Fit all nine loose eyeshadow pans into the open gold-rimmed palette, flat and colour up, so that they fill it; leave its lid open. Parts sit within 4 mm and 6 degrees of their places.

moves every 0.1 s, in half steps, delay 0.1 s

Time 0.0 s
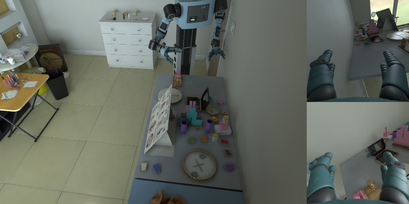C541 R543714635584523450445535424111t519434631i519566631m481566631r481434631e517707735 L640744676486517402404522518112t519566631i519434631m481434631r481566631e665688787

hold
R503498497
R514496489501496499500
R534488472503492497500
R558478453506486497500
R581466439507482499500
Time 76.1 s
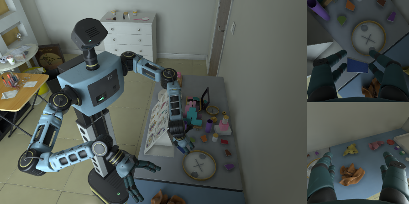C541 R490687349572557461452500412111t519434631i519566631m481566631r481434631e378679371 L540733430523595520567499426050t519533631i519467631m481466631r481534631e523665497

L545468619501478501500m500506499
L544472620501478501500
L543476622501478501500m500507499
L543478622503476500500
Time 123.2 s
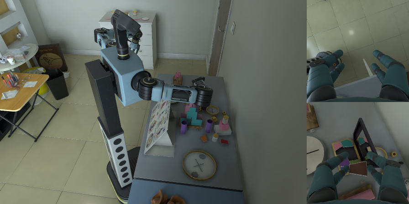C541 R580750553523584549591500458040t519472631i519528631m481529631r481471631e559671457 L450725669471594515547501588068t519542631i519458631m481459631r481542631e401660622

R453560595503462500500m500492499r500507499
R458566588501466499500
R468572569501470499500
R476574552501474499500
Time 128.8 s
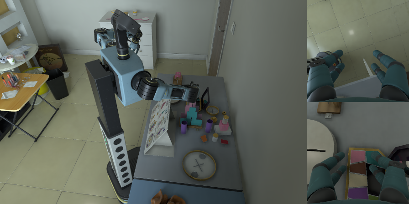C541 R570773575505584554600501490058t519463631i519537631m481537631r481463631e549688481 L450725669471594515547501588068t519542631i519458631m481459631r481542631e401660622

R500428500
R497426497
R497442494
R497466492
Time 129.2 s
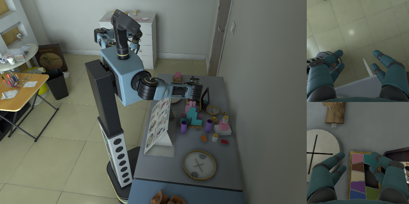C541 R570760575505584554600500490058t519463631i519537631m481537631r481463631e553680478 L450725669471594515547501588068t519542631i519458631m481459631r481542631e401660621

R497488494501500501500
hold
hold
hold
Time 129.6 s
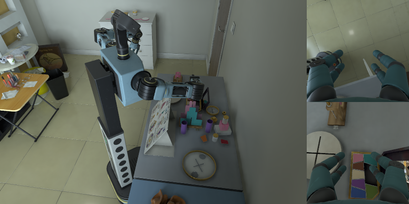C541 R570759575505584554600501490058t519463631i519537631m481537631r481463631e554679477 L450725669471594515547501588068t519542631i519458631m481459631r481542631e401660621

B503504500
B510513501
B519526502
B526535502
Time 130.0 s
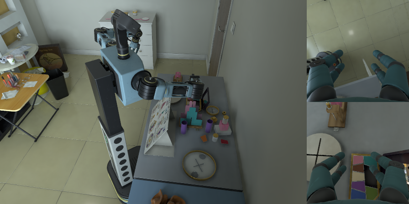C541 R570759581504583555600501490058t519463631i519537631m481537631r481463631e555680484 L451724674471594516547500588068t519542631i519458631m481459631r481542631e402660628

B527537502
B524532502
B516522501
hold
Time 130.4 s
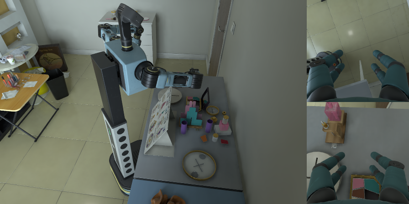C541 R572760602504584554600501491058t519463631i519537631m481537631r481463631e557679501 L452726695471595514546502589068t519542631i519458631m481459631r481542631e403660645

hold
hold
hold
hold
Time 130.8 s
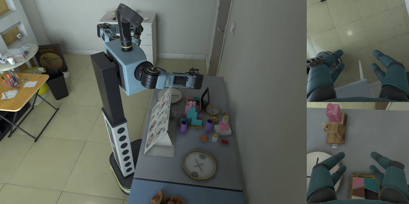C541 R572759598504583555600501491058t519463631i519537631m481537631r481463631e557679501 L452724691471594515547500589068t519542631i519458631m481459631r481542631e403660645

hold
hold
hold
hold
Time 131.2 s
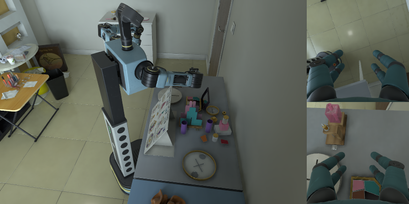C541 R572759600504584554600501491058t519463631i519537631m481537631r481463631e557679501 L452725693471595515546501589068t519542631i519458631m481459631r481542631e403660645

hold
hold
hold
R507494479500504500500t500502500i500499500m500499500r500501500
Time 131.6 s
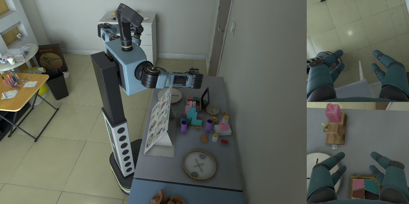C541 R572759600504584554600501491058t519463631i519537631m481537631r481463631e557680501 L452725692471594515547501589068t519542631i519458631m481459631r481542631e403660645

R516486456500510500500t500509499i500486498m500486498r500514499
R523478432497516500500t500505500i500495500m500495500r500505500
R525472418497520500500t500511498i500484497m500484497r500517497
R530468402496524501500t500499501i500502501m500502501r500498501
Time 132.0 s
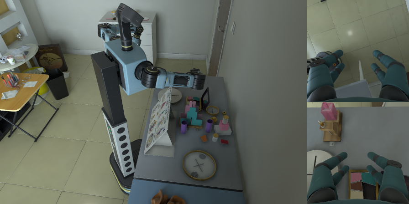C541 R576756590509584553598501482042t519470630i519528630m481528630r481472630e560676492 L452725692471594515546501589068t519542631i519458631m481459631r481542631e403660645

R532464391494530503500i500504501m500504501
R534460384493534501500
R534460381492536503500t500498500
R535460380492538503500
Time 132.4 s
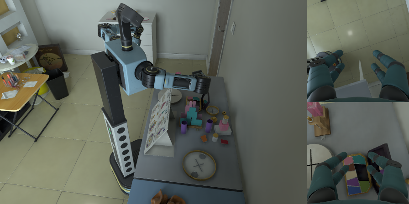C541 R582749570518586547593501463047t519468631i519531631m481531631r481469631e562670474 L452725692471595515546501589068t519542631i519458631m481459631r481542631e403660645

R535462380493540504500
R537466381493540504500e480472412
R537468381493542504500e476476419
R537470378493542504500e472476424
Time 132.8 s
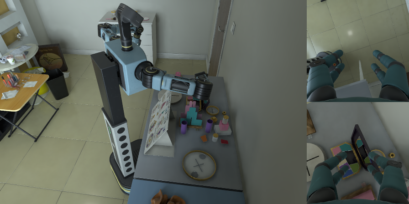C541 R590742546528589537579501438048t519468631i519532631m481532631r481469631e558665458 L452725692471594515546501589068t519542631i519458631m481459631r481542631e403660645

R535474377492544506500
R535476377493544507500
R535478377493544507500
R537482376494544506500
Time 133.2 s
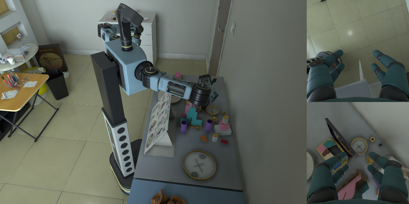C541 R597738523533591525559501419048t519468631i519532631m481532631r481469631e552662444 L452725692471594515546501589068t519542631i519458631m481459631r481542631e403660645

R537484376494544506500
R537486376496544507500
R535490374496544507500
R534496376496542507500
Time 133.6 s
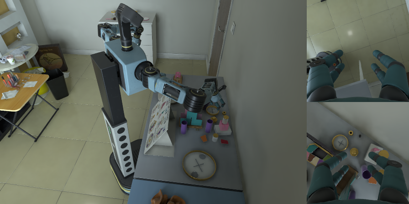C541 R603736504535593515538501408048t519468631i519532631m481532631r481469631e544662434 L452725692471594515546501589068t519542631i519458631m481459631r481542631e403660645

R535504377496542507500
R535518380496540507500
R534536384497540508500
R532558397499538507500
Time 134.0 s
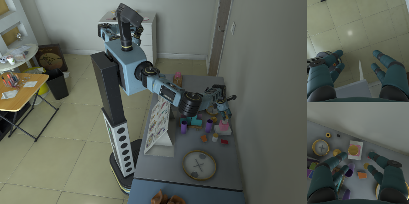C541 R609739482533594505514501401048t519468631i519532631m481532631r481469631e539662429 L452725692471594515547501589068t519542631i519458631m481459631r481542631e403660645

R530580414499538507500
R524600439499536504500
R520612463499534504500e547520547
R514610477499528504500
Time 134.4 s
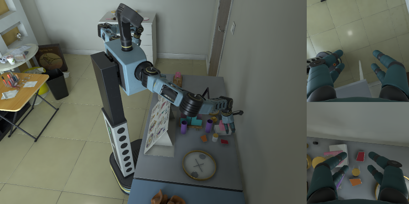C541 R615759468528596497488500401048t519468631i519532631m481532631r481469631e543665434 L452725692471594515547501589068t519542631i519458631m481459631r481542631e403660645

R513598484500524503500
R507580490499518501500
R504562493500514500500
R503536497
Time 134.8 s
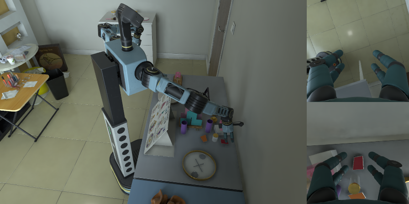C541 R616772466526596494477500403048t519468631i519532631m481532631r481469631e549670442 L452725692471594515547501589068t519542631i519458631m481459631r481542631e403660645

hold
R499502501
hold
hold
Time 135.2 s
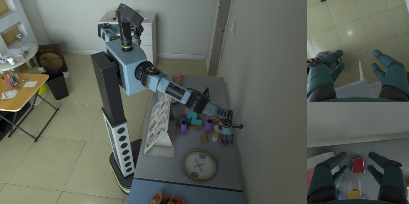C541 R616774466526596494476500403048t519468631i519532631m481532631r481469631e550671443 L452725692471594515547501589068t519542631i519458631m481459631r481542631e403660645

hold
hold
hold
R497500500
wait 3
R499520499t500505500i500495500m500495500r500505500
R497538497
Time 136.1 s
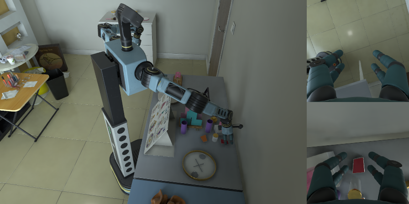C541 R616774467526596494476500403048t519468631i519532631m481532631r481469631e550671444 L452725692471594515547501589068t519542631i519458631m481459631r481542631e403660645

R497540497t500505500i500495500m500495500r500505500
R496528499501500501500t500505500i500495500m500495500r500506500
R497514500t500501500i500498500m500498500r500502500
R499506499500500500500t500509497i500486496m500486496r500514496
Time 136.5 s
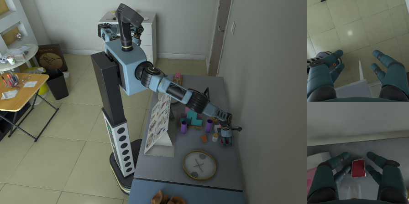C541 R616780466525597494476500403035t519474631i519526631m481526631r481475631e551674446 L452725692471594515547501589068t519542631i519458631m481459631r481542631e403660645

Rt500519494i500472489m500472489r500528489
R499502499t500523491i500466484m500465483r500535483
R499500499t500513495i500480491m500471488r500529487
Rt500487505i500519508m500500501r500499501
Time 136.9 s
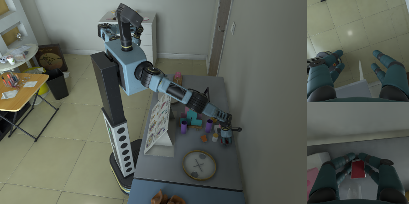C541 R616781467526596494476500403000t519491626i519502623m481522630r481478630e551675447 L452725692471594515546501589068t519542631i519458631m481459631r481542631e403660645

hold
Rm500500501
R499500499i500509502
hold
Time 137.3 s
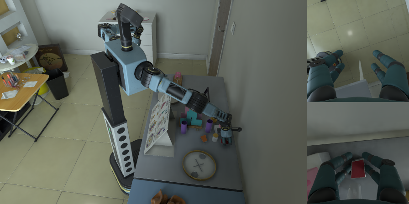C541 R616780466526596494476500403026t519478631i519521631m481524631r481476631e551675447 L452725692471594515547501589068t519542631i519458631m481459631r481542631e403660645

Rm500498500
R499498499500502500500
R499488496500506500500r500502500
R497472494500512500500m500497500
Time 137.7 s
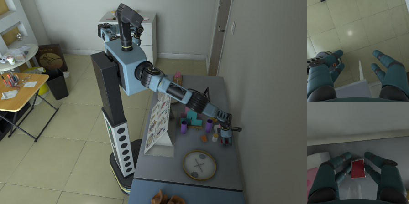C541 R616779466525597493474500403028t519478631i519522631m481524632r481476632e551674446 L452725692471594515547501589068t519542631i519458631m481459631r481542631e403660645

R493454493500518500500
R490438493500526500500r500503499
R489426492500532500500m500497499
R489418492500538500500r500504499
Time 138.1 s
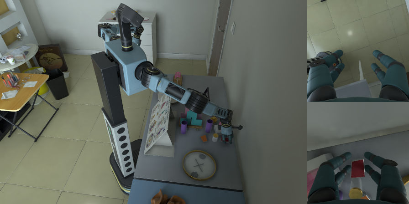C541 R615770465524596490461500408028t519478631i519522631m481524632r481476632e549669441 L452725692471594515546501589068t519542631i519458631m481459631r481542631e403660645

R487416493500542500500m500496499
R484416499500544500500m500496499
R482420507500544500500r500504499
R480426517500546500500
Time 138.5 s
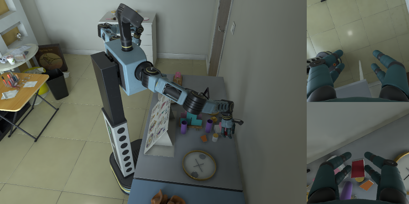C541 R612755465521596484438500421028t519478631i519522631m481524632r481476631e545665435 L452725692471594515546501589068t519542631i519458631m481459631r481542631e403660645

R479434527500546503500e504480501
R477440537500546503500m500496498r500505498
R475448545499546501500
R475456551499546501500m500495498
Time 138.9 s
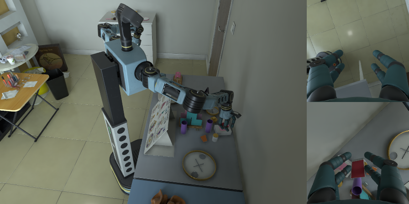C541 R607743472515596478416500446028t519478631i519522631m481524631r481477631e546662436 L452725692471594515547501589068t519542631i519458631m481459631r481542631e403660645

R475462554500544500500r500505499
R473468555500544500500
R473474558501544501500
R473478558501546501500
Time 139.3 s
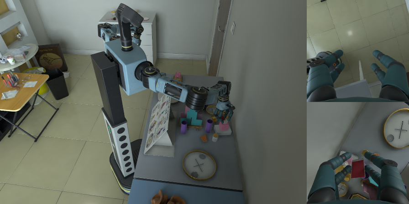C541 R603737482508596475404500471028t519478631i519522631m481523631r481477631e549661440 L452725692471594515547501589068t519542631i519458631m481459631r481542631e403660645

R473480558501546501500m500494499
R475482559500544500500r500506499
R475486559499544501500
R473490561500544500500
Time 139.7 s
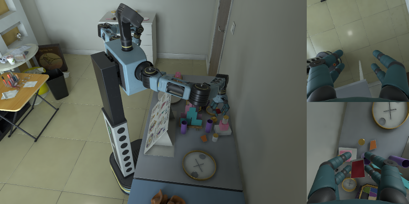C541 R599734492501596473400500496028t519478631i519522631m481523631r481477631e554661447 L452725692471594515547501589068t519542631i519458631m481459631r481542631e403660645

R475492559501546501500m500494499
R476494561501546501500e523496545
R475496562501544501500
R475500562500544500500m500493499
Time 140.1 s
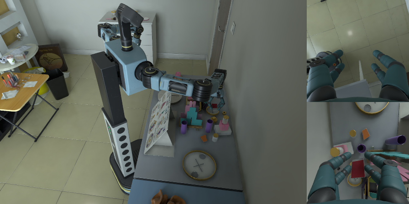C541 R594733503493596474403500524028t519478631i519522631m481523631r481477631e558660455 L452725692471594515547501589068t519542631i519458631m481459631r481542631e403660645

R475502562500544500500r500507499
R477504562500546500500
R477508562500544500500
R477512562501544499500
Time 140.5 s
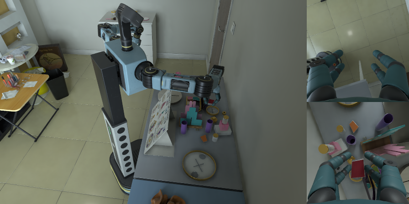C541 R589735517486596477415500553028t519478631i519522631m481523632r481477632e561662464 L452725692471594515547501589068t519542631i519458631m481459631r481542631e403660645

R476514564503544500500m500493498
R476516564503546500500
R477518562501546501500
R479520564500544500500r500508498
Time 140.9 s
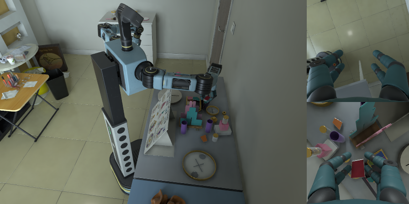C541 R585737527480596481431500573028t519478631i519522631m481523631r481477632e562664472 L452725692471594515547501589068t519542631i519458631m481459631r481542631e403660645

R479524564500544500500m500493498
R480526565501544499500
R479530564501546499500
R480532565501544499500r500508497
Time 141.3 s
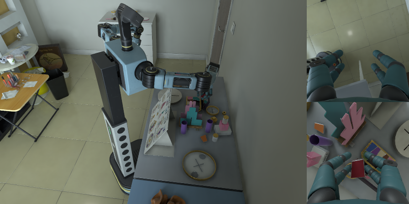C541 R582742540476596487454501589028t519478631i519522631m481523631r481477632e563668481 L452725692471594515547501589068t519542631i519458631m481459631r481542631e403660645

R480538562503544500500
R482542564503544500500
R482548561501546499500
R485556555501546499500m500492497r500508498
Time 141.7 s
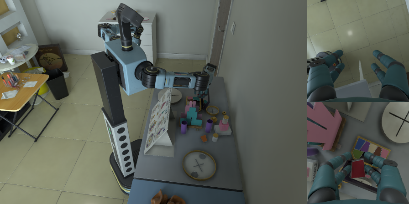C541 R578751554473596495485501599028t519478631i519522631m481523631r481477631e561673489 L452725692471594515547501589068t519542631i519458631m481459631r481542631e403660645

R486568542501544499500
R490576530501542499500
R494578514501540499500
R499576504501536499500m500491498
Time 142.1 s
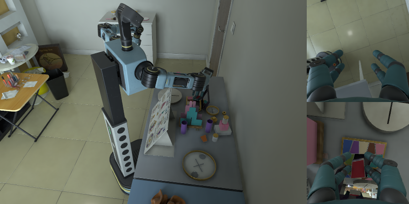C541 R576763559473596502509501600028t519478631i519522631m481523631r481477631e558680496 L452725692471594515547501589068t519542631i519458631m481459631r481542631e403660645

R500566497501530499500
R501554496501522499500
R499532496501514499500
hold
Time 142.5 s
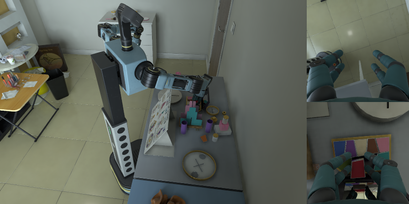C541 R576774559474596506525500597028t519478631i519522631m481523631r481477631e556686497 L452725692471594515547501589068t519542631i519458631m481459631r481542631e403660645

R500502497
hold
R500498497
hold
Rr500509498
Rm500490498
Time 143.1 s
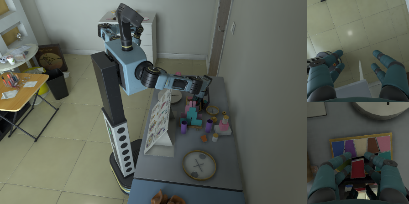C541 R576774559474596507525500597028t519478631i519522631m481523631r481477631e556686497 L452725692471594515547501589068t519542631i519458631m481459631r481542631e403660645

R497502497499498499500
R494506494499498496500
R493510496499498496500r500509498
R496510496
hold
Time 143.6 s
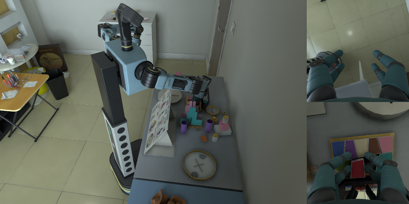C541 R576776559476597505524500597028t519478631i519522631m481523631r481477631e556686497 L452725692471594515547501589068t519542631i519458631m481459631r481542631e403660645

R499504496r500510498
hold
hold
hold
hold
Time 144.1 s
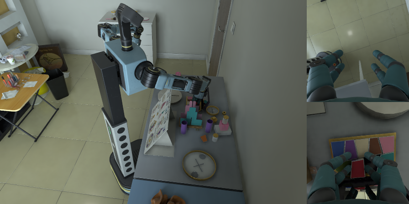C541 R576776559476597505524501597028t519478631i519522631m481523631r481477631e556686497 L452725692471594515547501589068t519542631i519458631m481459631r481542631e403660645

hold
R499500496
hold
hold
Rr500510497
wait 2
Rt500488500i500512500m500502498r500497498
Rt500482500i500518500m500511499r500488499
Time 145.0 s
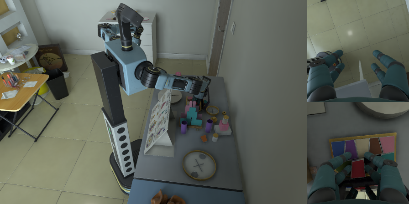C541 R576776559476597505524501597032t519476631i519524631m481524631r481477631e556686497 L452725692471594515547501589068t519542631i519458631m481459631r481542631e403660645

Rm500514499r500485499
Rm500514500r500486500
Rr500491501
hold
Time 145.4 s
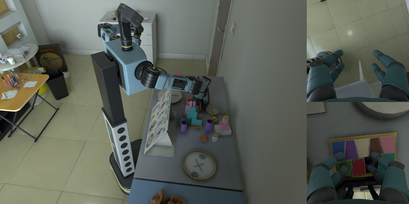C541 R576776559476597505524501597063t519460631i519540631m481538631r481462630e556686497 L452725692471594515547501589068t519542631i519458631m481459631r481542631e403660645

hold
hold
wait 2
R500488497500498500500
R500468494500494500500
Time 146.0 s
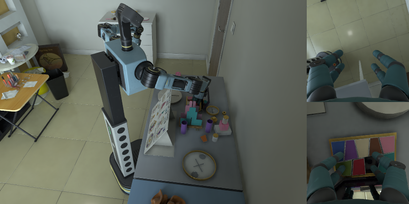C541 R576776559476597505523501597063t519460631i519540631m481539631r481460631e556686497 L452725692471594515547501589068t519542631i519458631m481459631r481542631e403660645

R501444493501488501500e517464486
R501422490501480501500
R508410477500474503500
R520404455500468506500
